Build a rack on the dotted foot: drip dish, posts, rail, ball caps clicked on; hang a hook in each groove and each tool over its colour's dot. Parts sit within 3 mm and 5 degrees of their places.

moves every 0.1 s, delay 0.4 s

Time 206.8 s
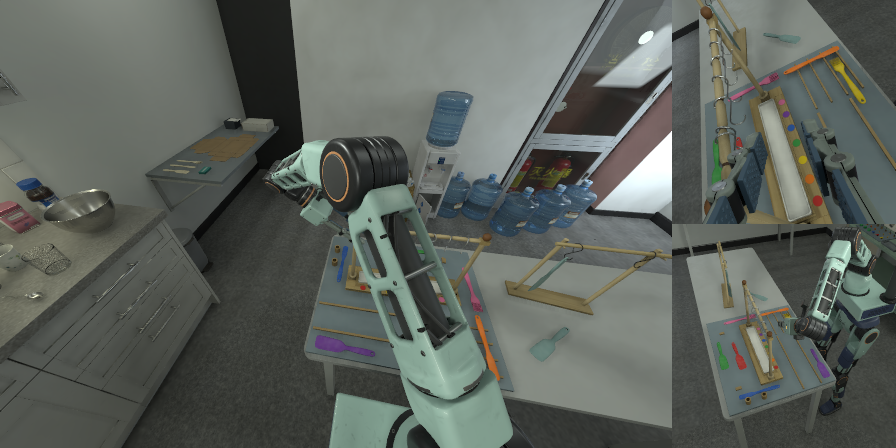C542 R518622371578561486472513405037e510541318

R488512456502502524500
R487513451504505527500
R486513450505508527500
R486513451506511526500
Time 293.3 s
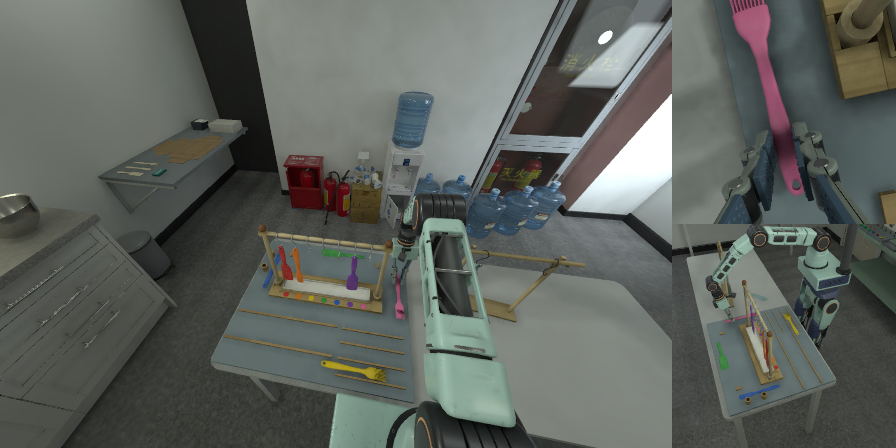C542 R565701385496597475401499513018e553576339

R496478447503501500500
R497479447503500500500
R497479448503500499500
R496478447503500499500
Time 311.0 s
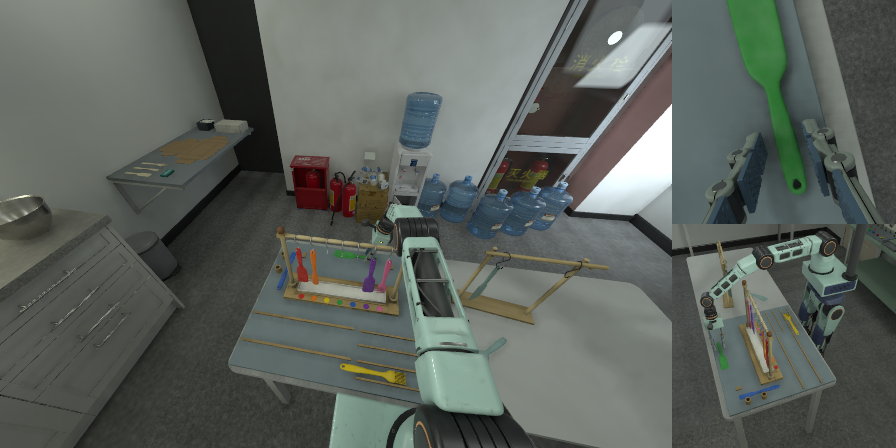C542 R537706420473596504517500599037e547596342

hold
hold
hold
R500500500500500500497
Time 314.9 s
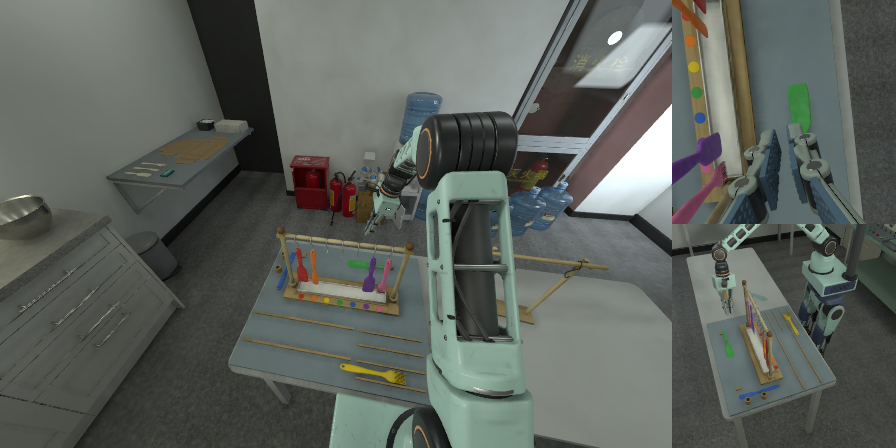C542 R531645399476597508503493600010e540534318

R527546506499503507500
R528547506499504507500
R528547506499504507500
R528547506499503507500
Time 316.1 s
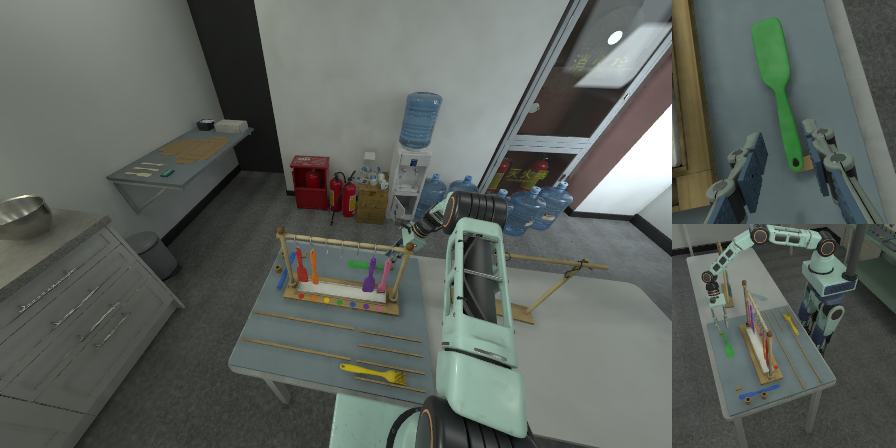C542 R558692405455589507514500599036e568576335

hold
hold
hold
R495508500
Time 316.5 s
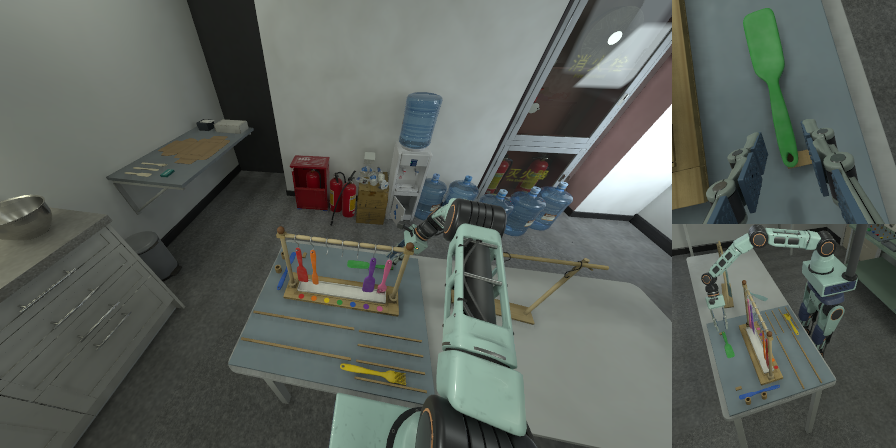C542 R560694406454588507515500599036e570579335

R491517500
R490519501
R492515501
R493511500
R495509501
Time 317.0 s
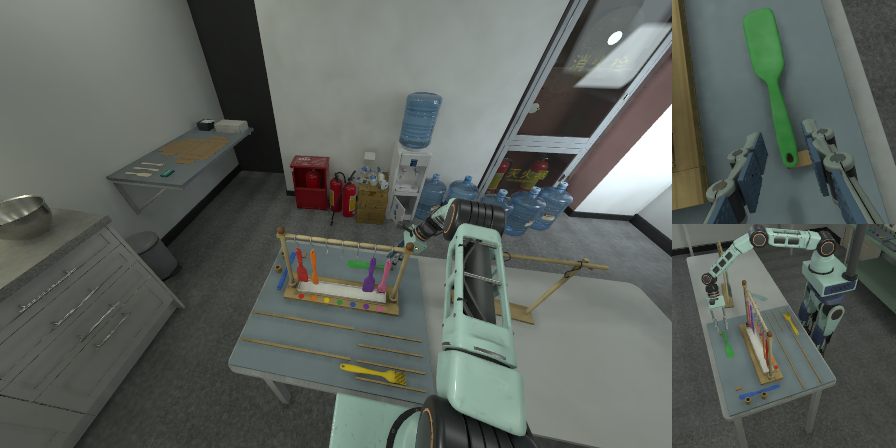C542 R559696406454588507515500599036e570580335

R496508501
R497507500
R498504500
hold
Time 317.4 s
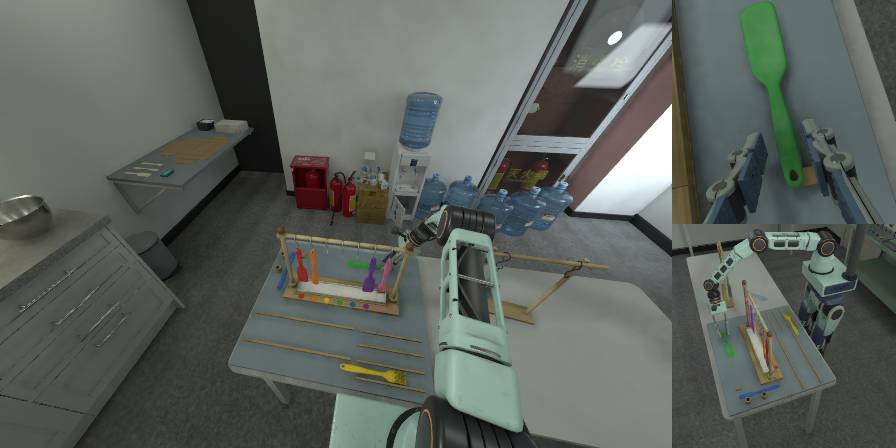C542 R555702406454588507515500599036e568585336

hold
R500500500500500500474
hold
hold
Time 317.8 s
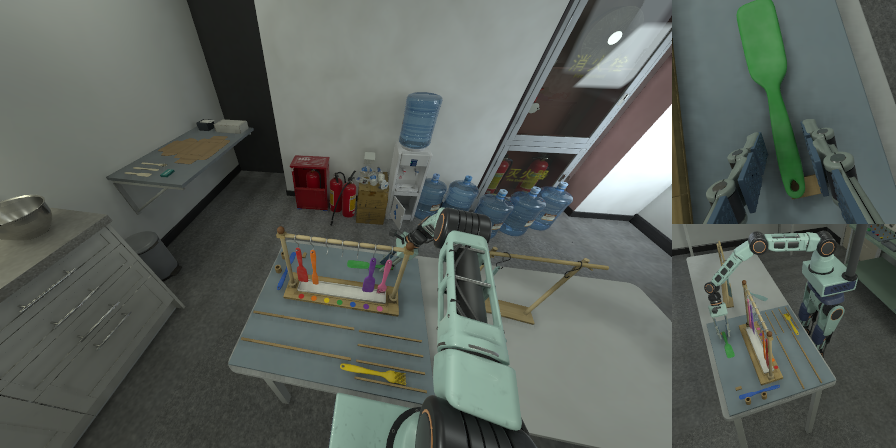C542 R554705406454588507515500599036e568587337

hold
hold
hold
hold
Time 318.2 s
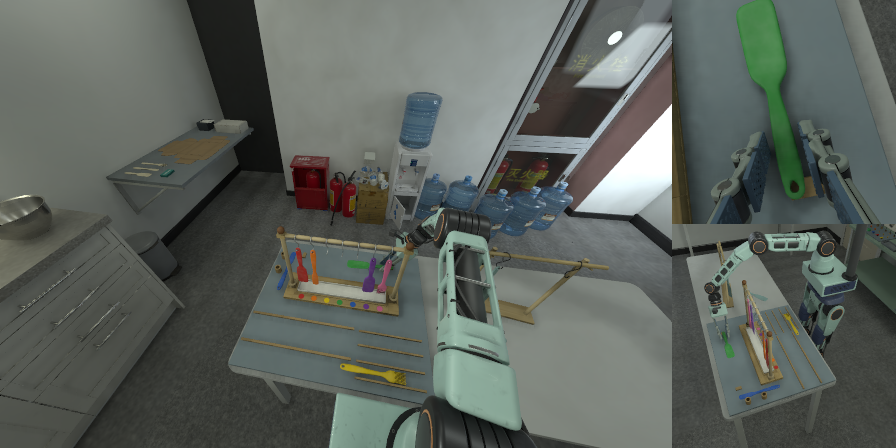C542 R554705406454588507515500599025e568587337

R500500500500500500497
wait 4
R500488500
R500476500
R501467500
R500463499500499499500
R500453500501498499500
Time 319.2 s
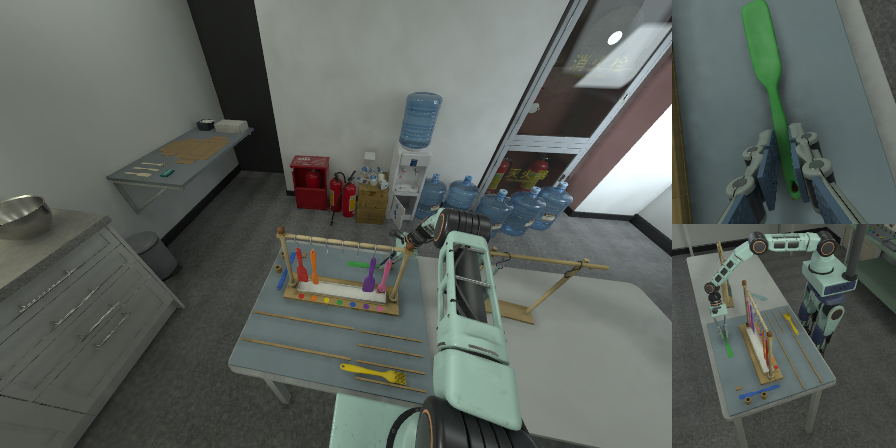C542 R554705406454588507515500599013e568587337

R500446500501498499500
R500443500501497499500
R499442500
R499442500501498500500
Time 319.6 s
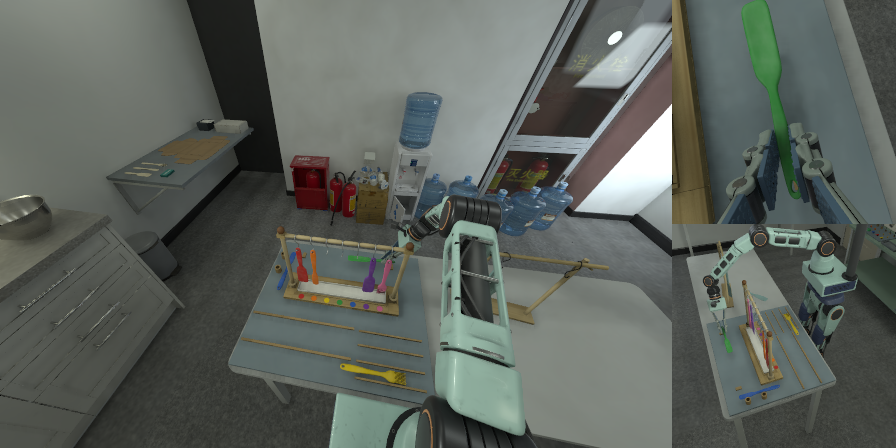C542 R554692406455589507515499599013e567575335

R500441500501497499500
R500443500501497499500
R499443501501497499500
R500443500
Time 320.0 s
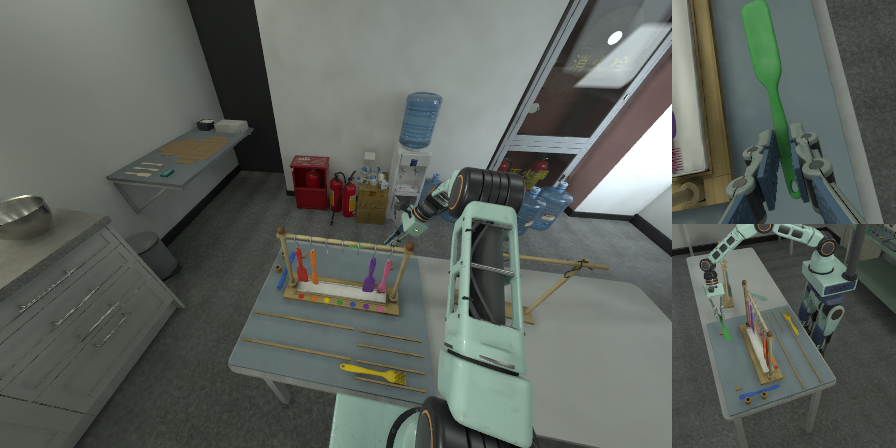C542 R554668406456589508512497599013e564558330

R500443498501497500500
R498445492502496499500
R494449484502495498500
R487461469503493497500
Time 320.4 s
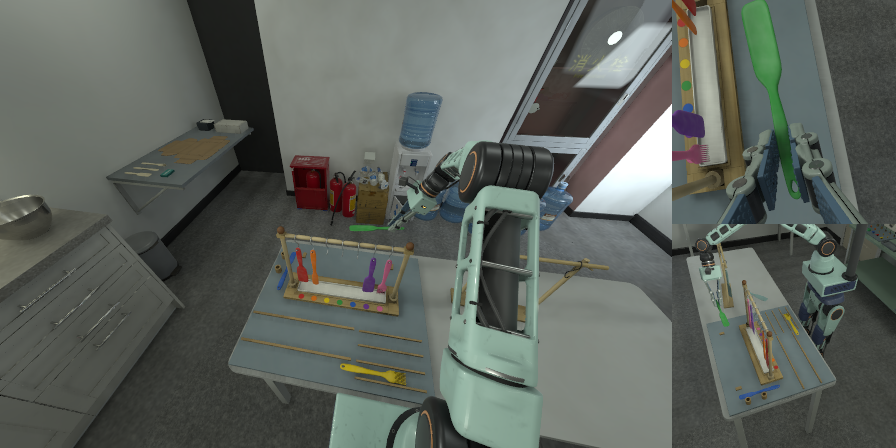C542 R554642406457590508508494600013e561544323

R483475456504491496500
R481488448504490496500
R480496446503490496500
R480500446503490496500
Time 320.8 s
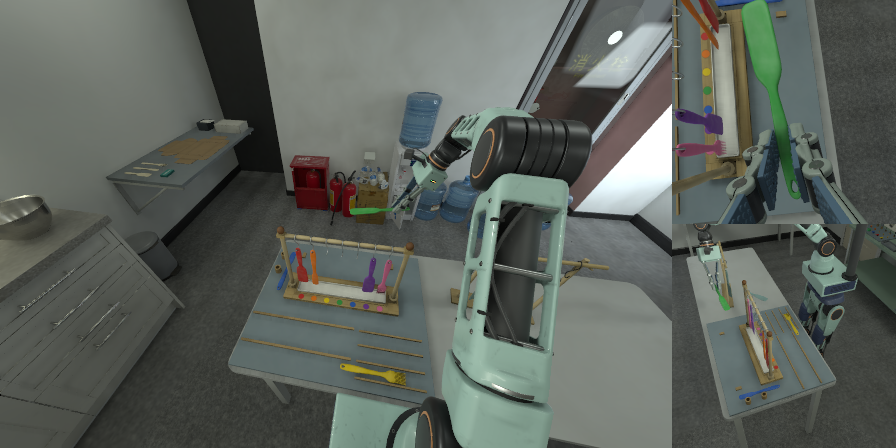C542 R553618402458591509502492600013e558533315

R480501446504490496500
R479503446504490496500
R478507448503489495500
R476517453503487494500
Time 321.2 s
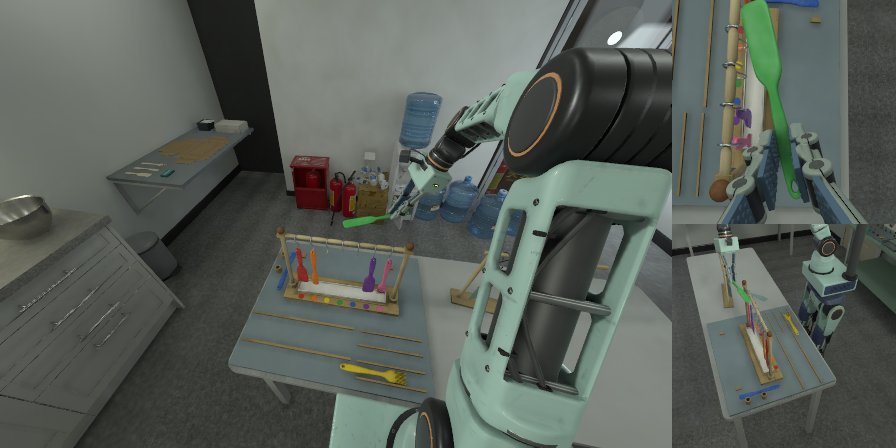C542 R545611381463592510488485598013e551516294

R474526458504486494500
R474533466504486494500
R476535473504486494500
R481529481503489495500
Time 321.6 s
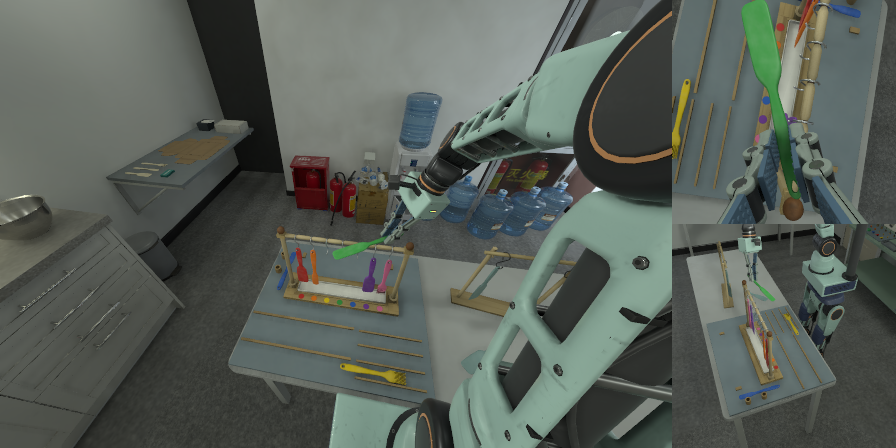C542 R536613357468594511472479594013e544507273

R487519487502493497500
R494509494
R499502498500499500500
R500500500
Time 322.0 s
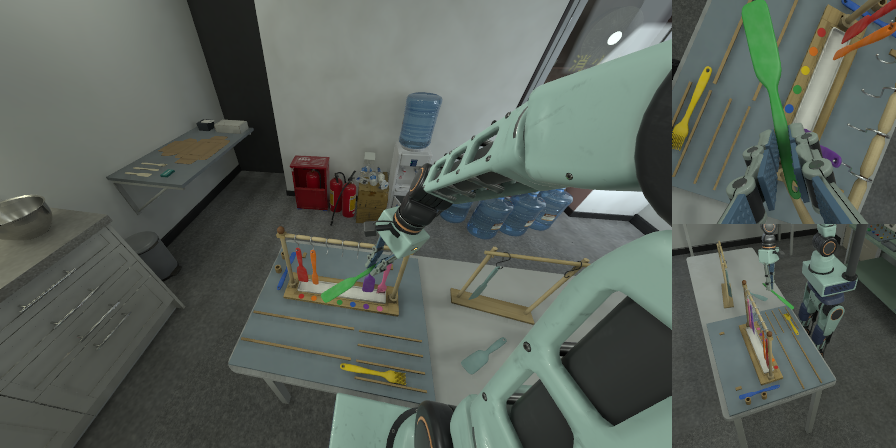C542 R525627341475596512450477584013e540506263

hold
B499500500
B491500500
B476500500
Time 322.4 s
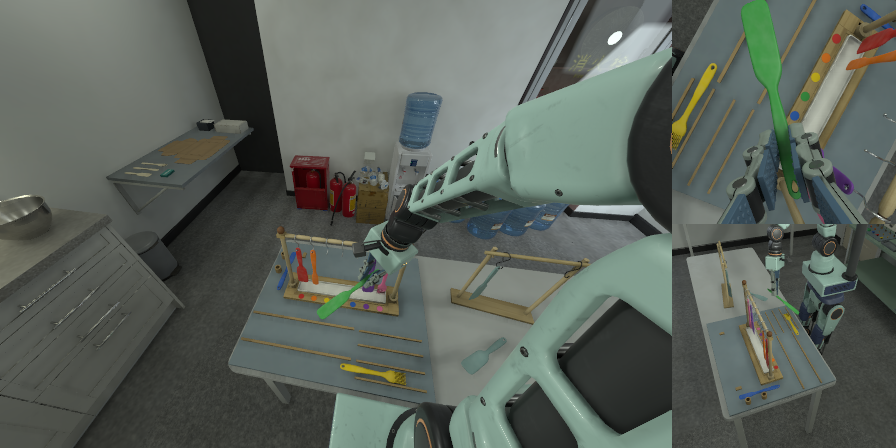C542 R521632337478597513444477580013e539506263

B461500500
B451500500
B449500501
B453500501
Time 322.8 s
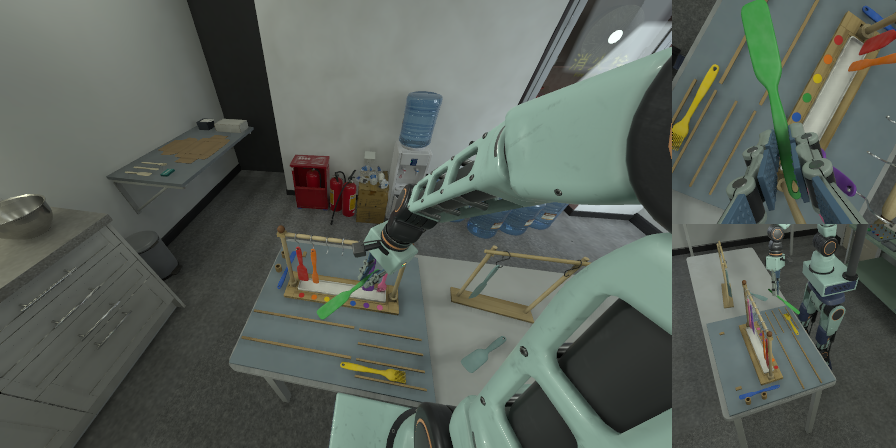C542 R521632337477597512444477580013e539506264

B464500500
B479500500
hold
hold
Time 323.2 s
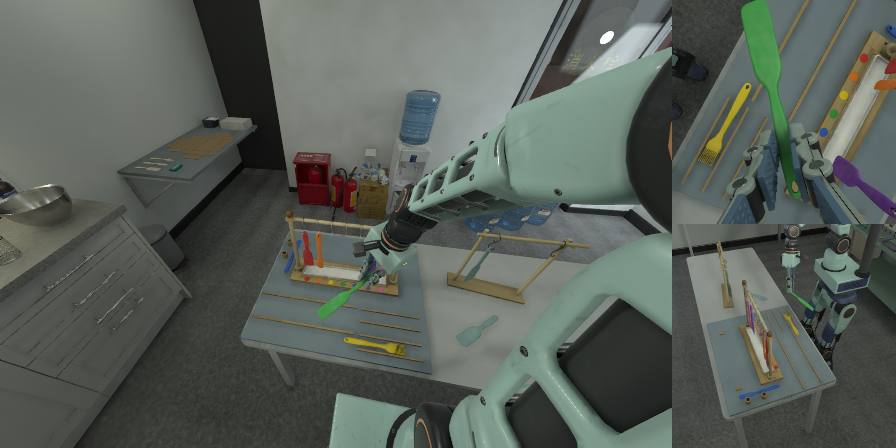C542 R521632337477597513444477580013e540506267

hold
hold
hold
hold
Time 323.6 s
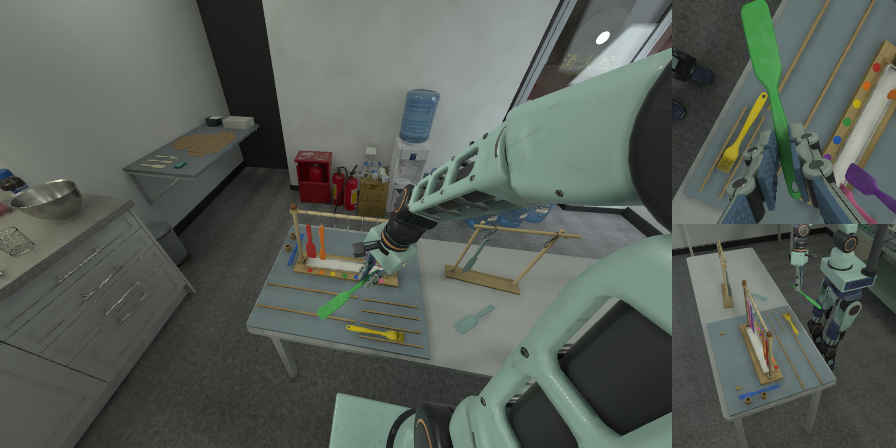C542 R521632337478597513445476580013e539506263

R497506509501495499500
R494512519502490498500
R493519529503486497500
R492524536504482495500
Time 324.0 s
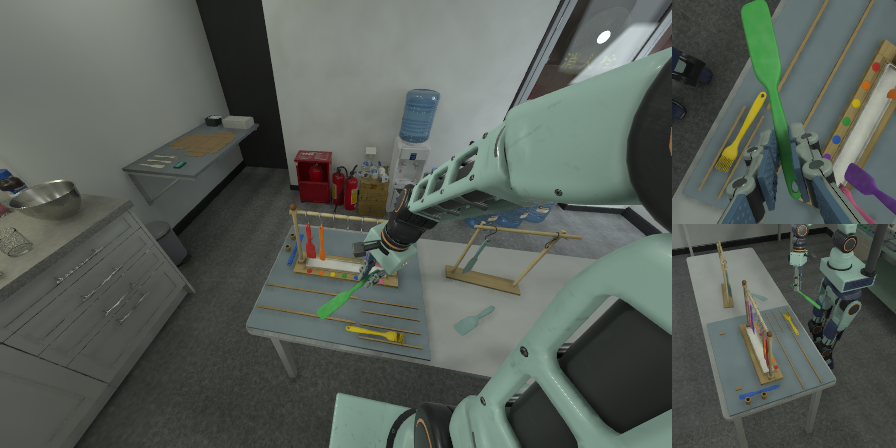C542 R521632337477597513445477580013e539506264

R490525541505480494500
R488523545505479494500
R487517547505479491500
R486509548505479488500
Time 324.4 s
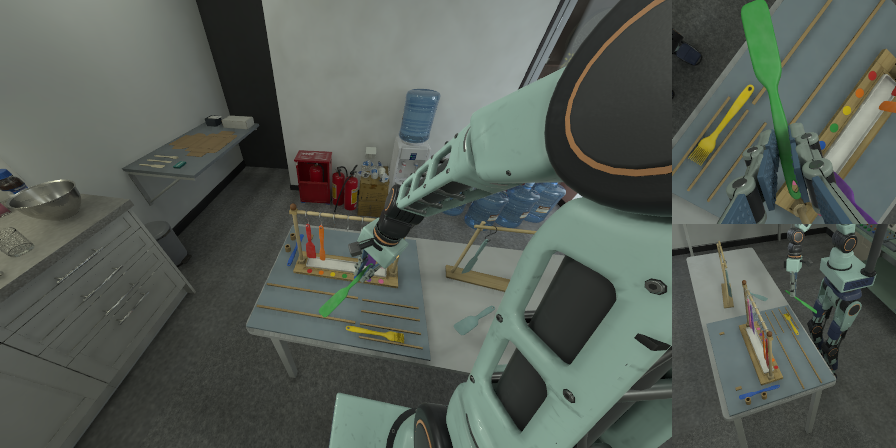C542 R519638347479597512431477568013e540508274

R486501545505481487500
R487496540504484487500
R490494531503488489500
R493495520503492493500
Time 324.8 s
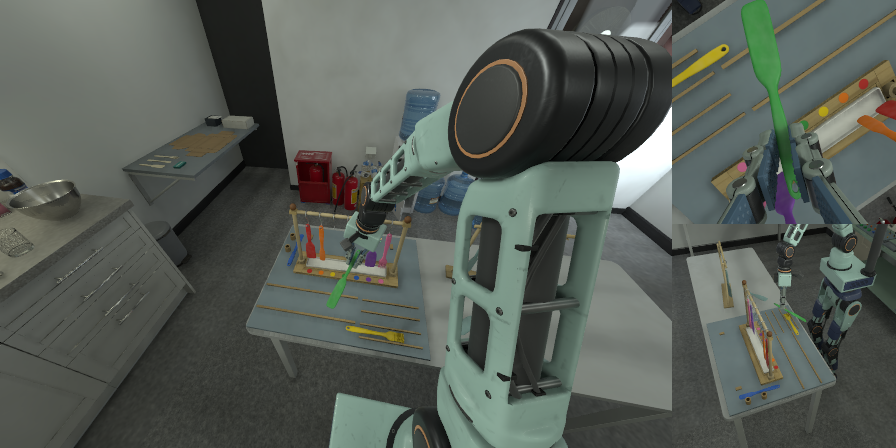C542 R513647367487598512410483541013e538516295

R497497510502496497500
R500499503
hold
hold
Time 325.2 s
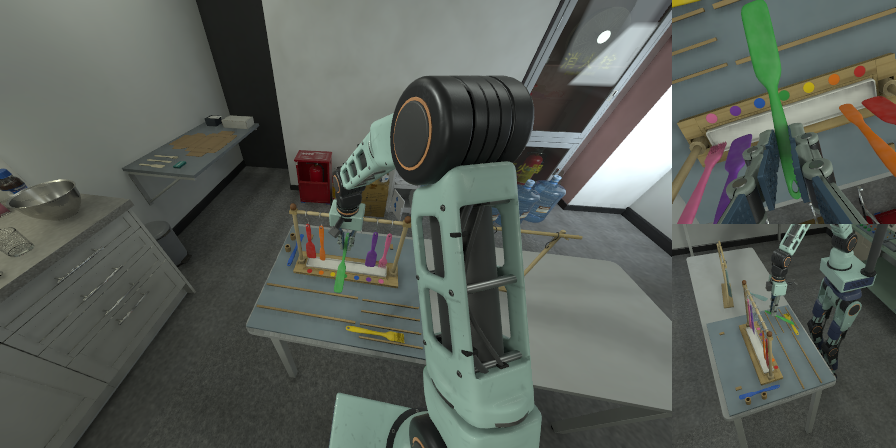C542 R509646382501599515402498520013e529523305

hold
hold
hold
R501502506
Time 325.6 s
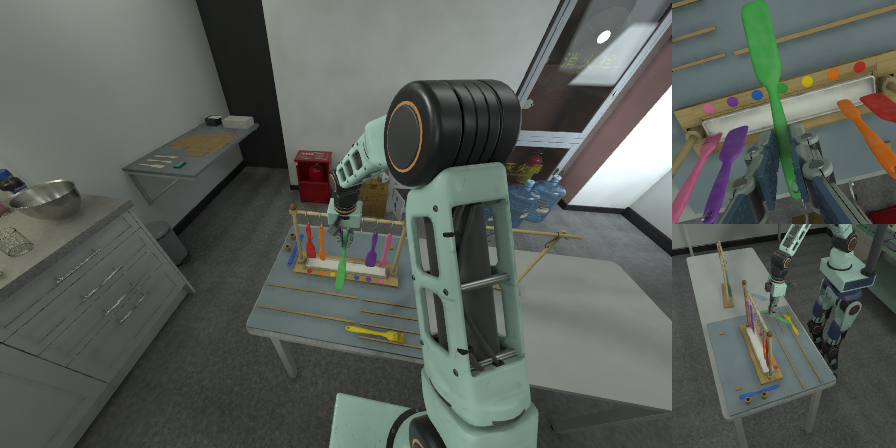C542 R508645384502599517402499517013e527524306

R502505513
R503506515
R503505513
R502505509
R501506506
R500506505502500500500
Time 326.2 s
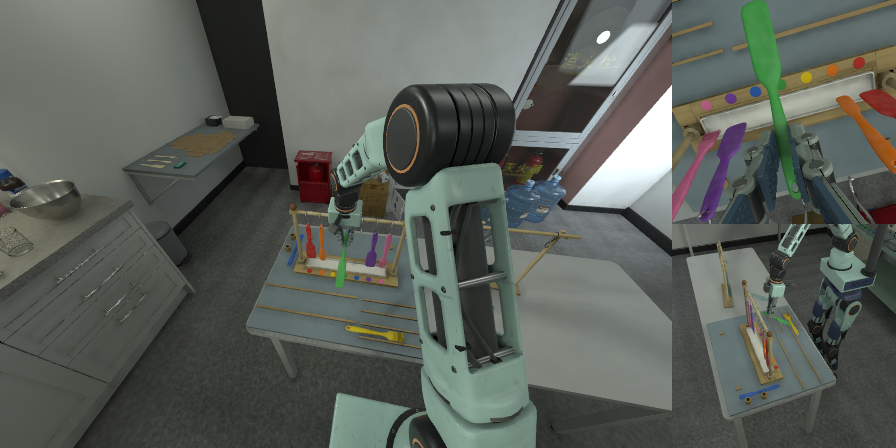C542 R509647387502599517402499518013e527526309

R501506504504500499500
R501507503508500498500
R501509504514500497500
R501509504518500497500
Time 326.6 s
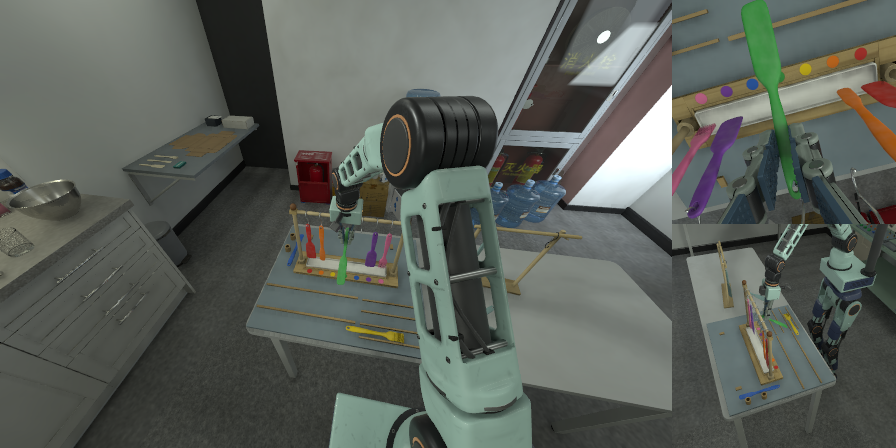C542 R509649391502599516402499518013e527529311

R500508504519500496500
R500507504519500496500
R500507504519500497493
R501506505519500497500
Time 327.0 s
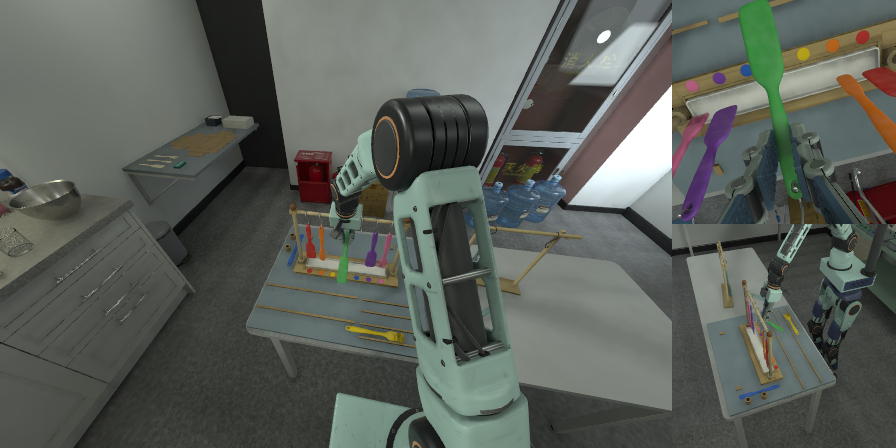C542 R510652393505596529402500518015e523528309

R501505506520500496500
R501504508521501495500
R501503508521501495500
R502502507518501496500
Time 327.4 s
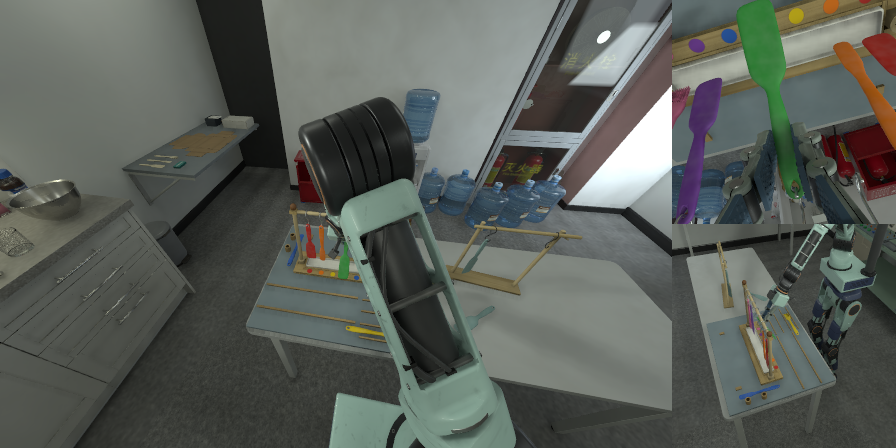C542 R511656395509583555402499518017e502530302

R502502505514500497512
R501501503508500498500
hold
hold
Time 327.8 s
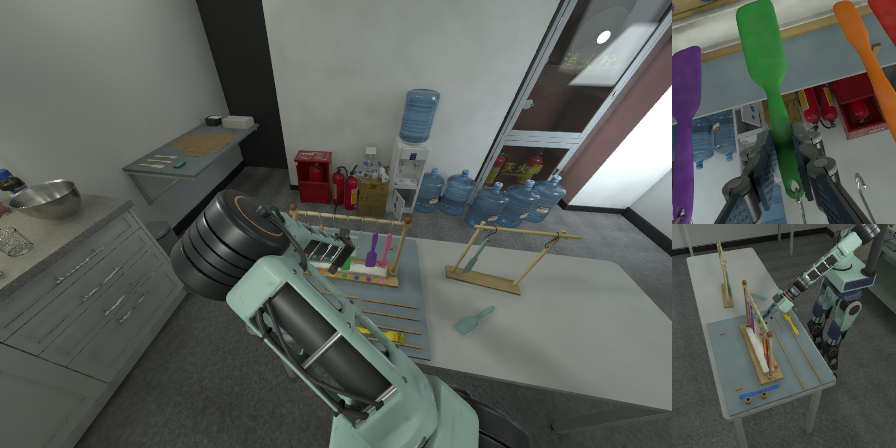C542 R512658398513563577402499518018e471552292

R500501500500500500500
hold
hold
hold
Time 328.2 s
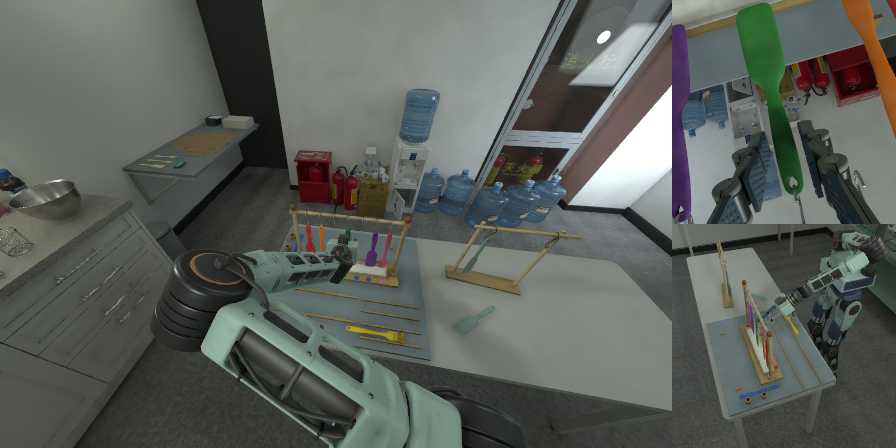C542 R512658399515552584402499518030e461566287

hold
hold
hold
hold
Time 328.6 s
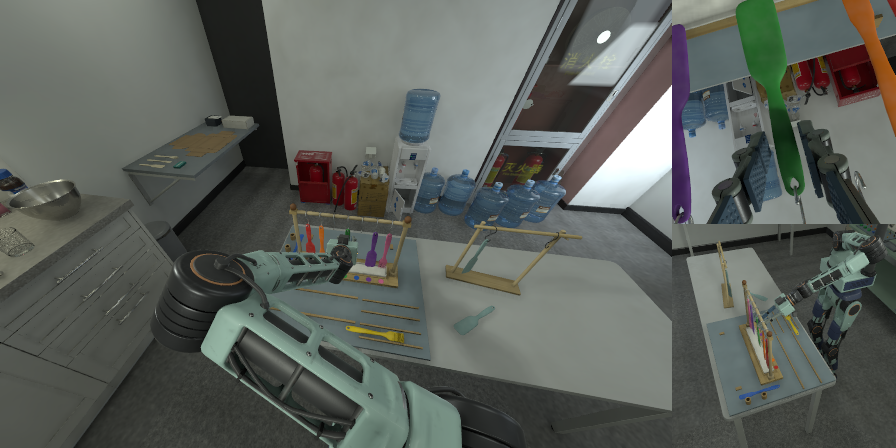C542 R512658399515551584402499518030e461566287

hold
hold
hold
hold
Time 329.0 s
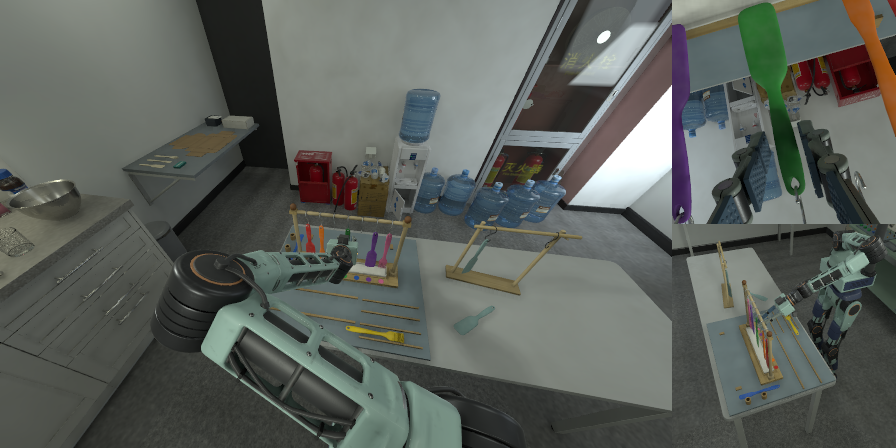C542 R512658399515552584402499518030e461566287

hold
hold
hold
hold
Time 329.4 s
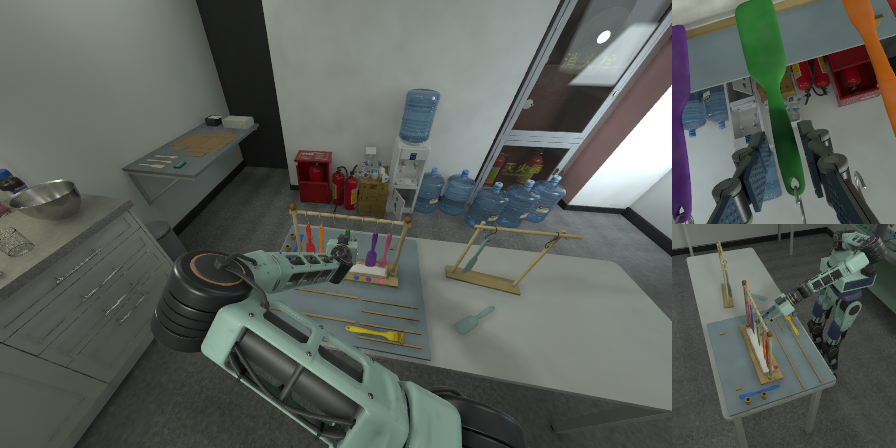C542 R512658399515552584402499518030e461566287

hold
R499494490
R497489479
R494489471497497498500
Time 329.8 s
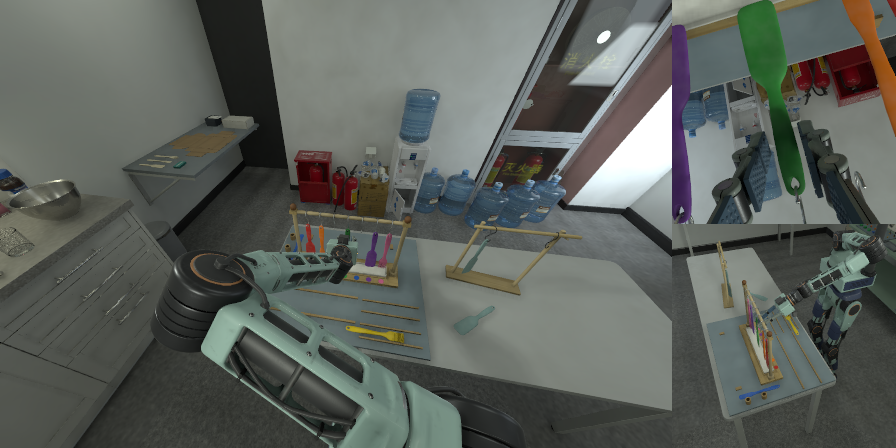C542 R512658399515552584402499518030e461566287

R493495468493493495470
R493505467489489491500e507476487
R493513467485485488500e510477493
R493517467483483487500
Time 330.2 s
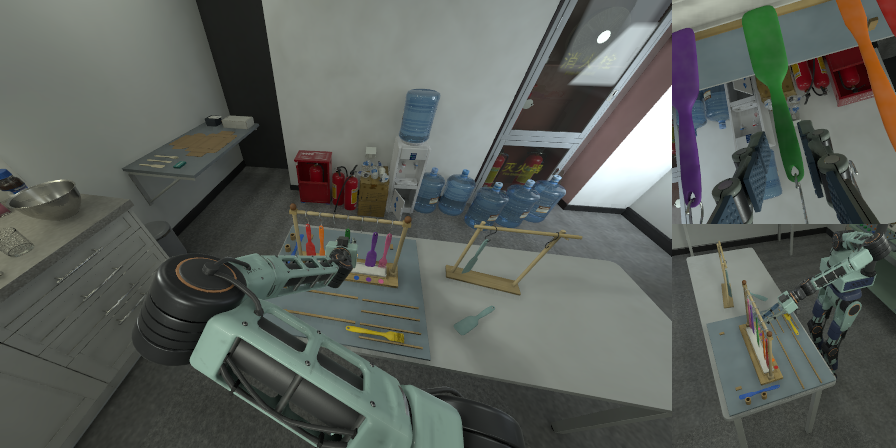C542 R511656393515552584402500517030e461563283

R493518466483482487500
R493518465483482487500
R493518465482483487500
R494518467482482487500
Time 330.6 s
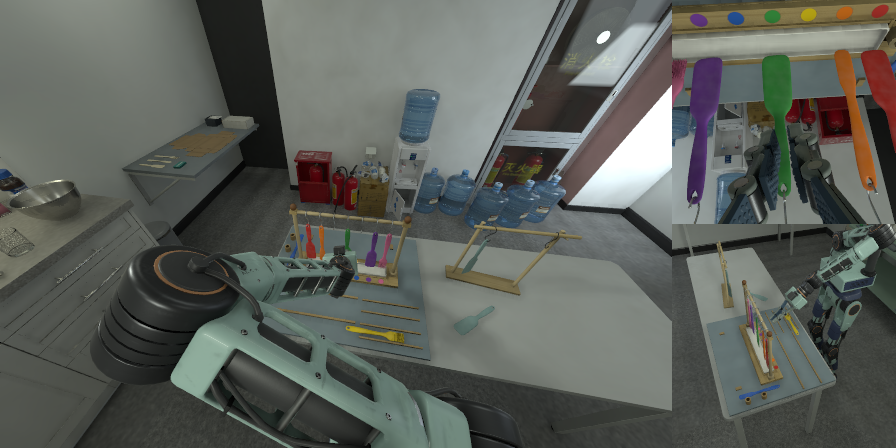C542 R508658379508565575401515497005e464553277

R497519469483481488500
R501521470483480490500
R505522472483480492500
R510524475483479494500e529493535
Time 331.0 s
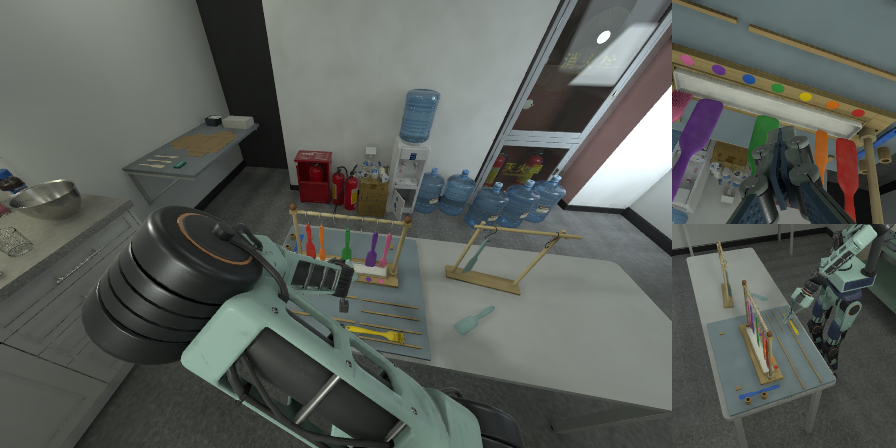C542 R505666363504581558411530465000e471542277

R514526477483477496500e528500539
R517527477484477497500e528505541
R519527478484477497500e524510538
R517526480485479497500
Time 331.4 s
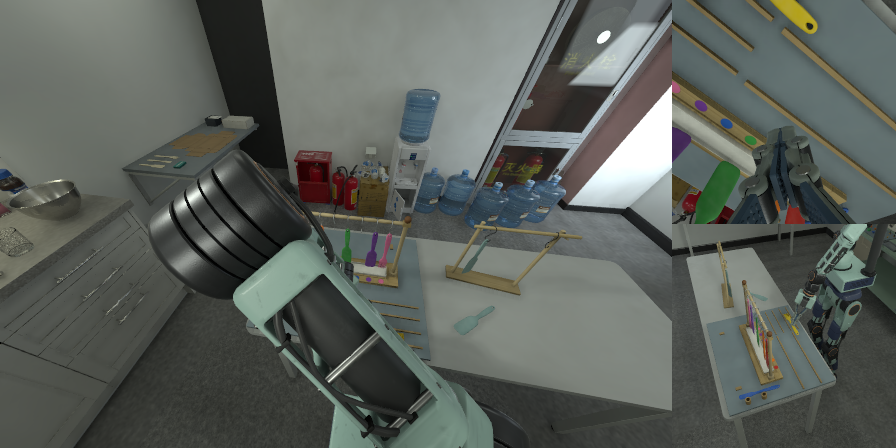C542 R505676350503593538432529433000e481535285

R515524481486480498500
R512518485489485498500
R509512489492490498500
R505506494496494499500
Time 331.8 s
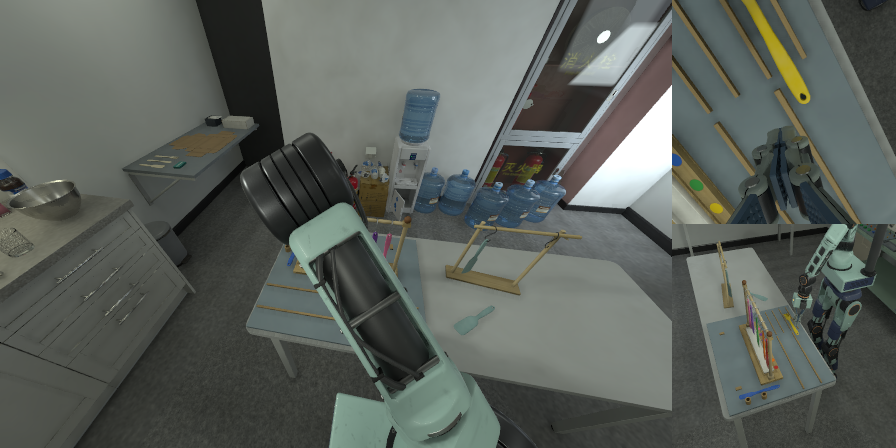C542 R512687341499599515461513409000e491537301

hold
hold
hold
hold
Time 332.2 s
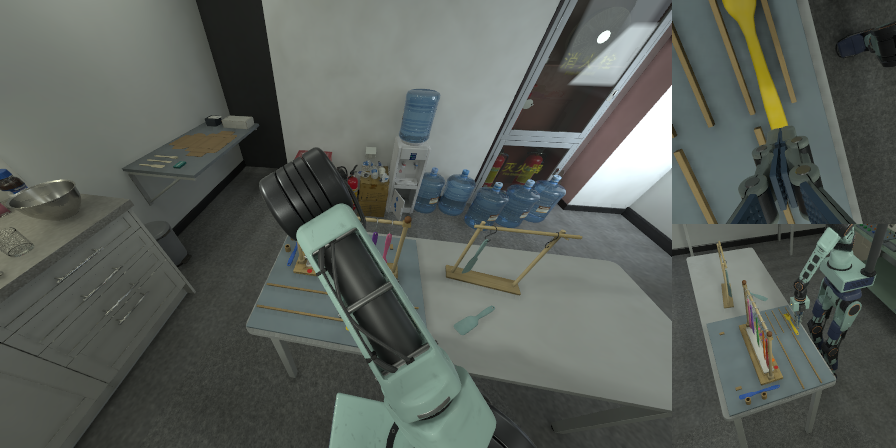C542 R517694335500600500481500402000e492544310

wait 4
R499500501
hold
hold
hold
R500511500
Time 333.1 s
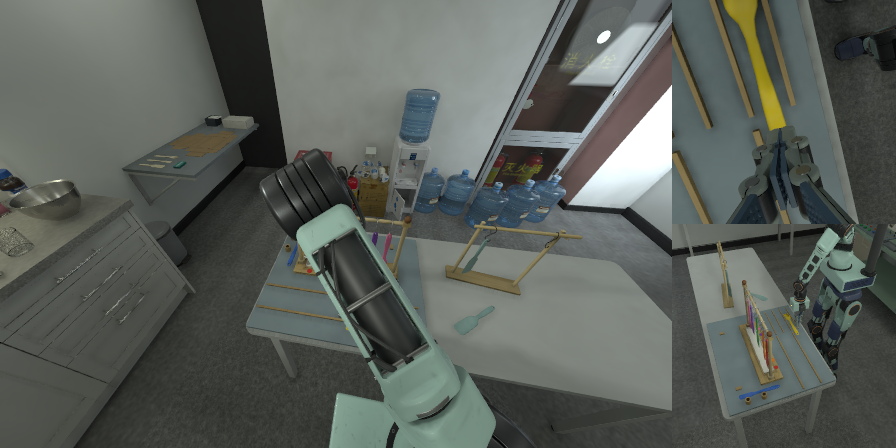C542 R517694335500600500481500402000e492545310

R499522501
R498523501
R499518501
R499512500
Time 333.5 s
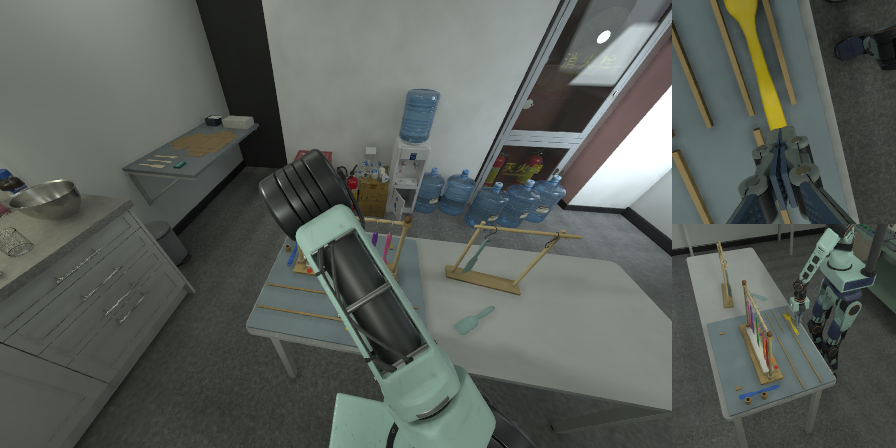C542 R517695335500600500481500402000e492545310

R500508500
R498505500
R495503499500498500500
R491503497500497501500
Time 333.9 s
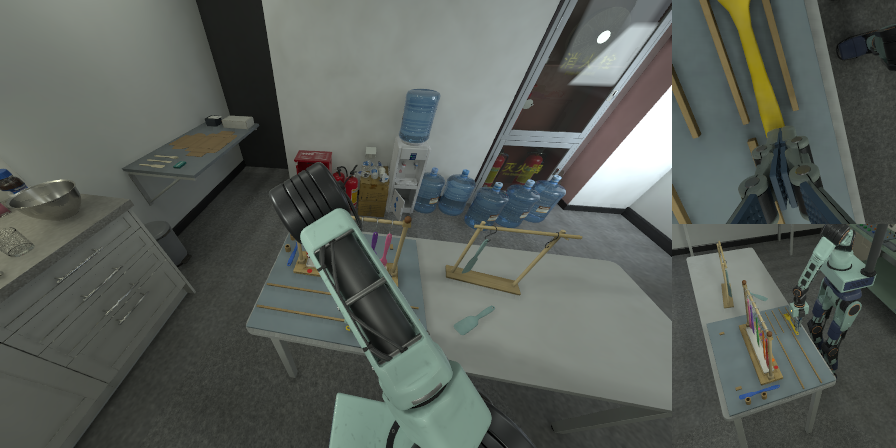C542 R517704336500600500481500402000e492552316

R487503497500496501500
R488503496500495500500
R487502496500495501500
R488501496499495501500e493501495
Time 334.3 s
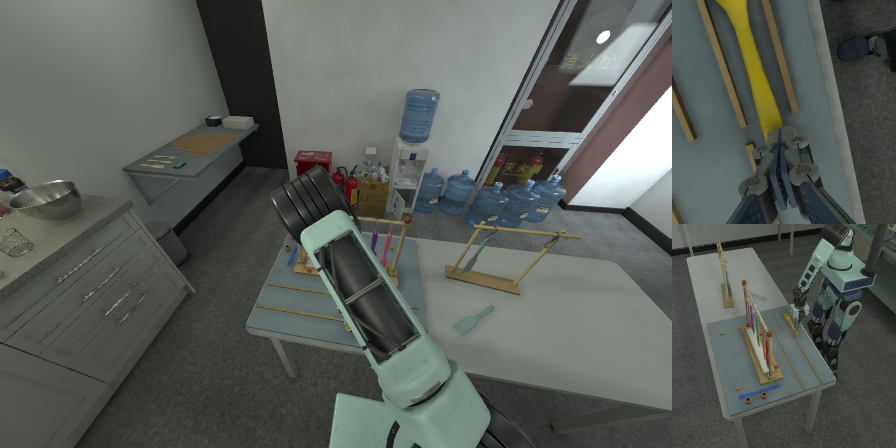C542 R516706335500600500483500401000e492554317

R491497497499496500535
R495489498
R499480499
R500477499
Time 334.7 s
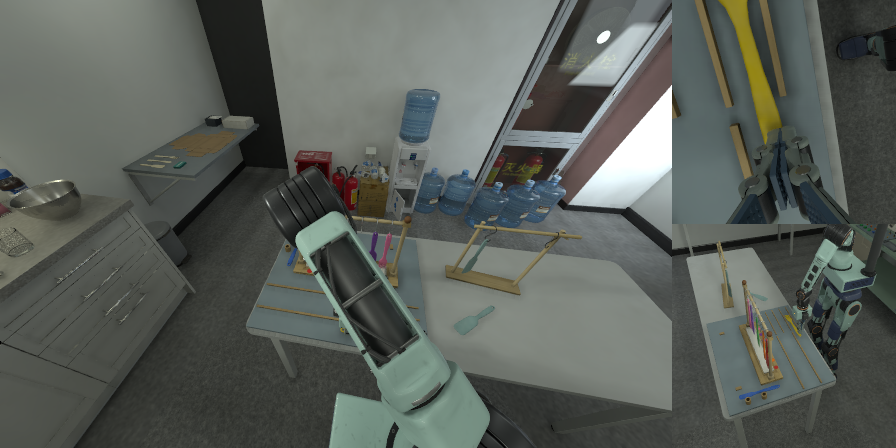C542 R511705334500600500489500401000e490553315

R500480500
R500488500
hold
hold
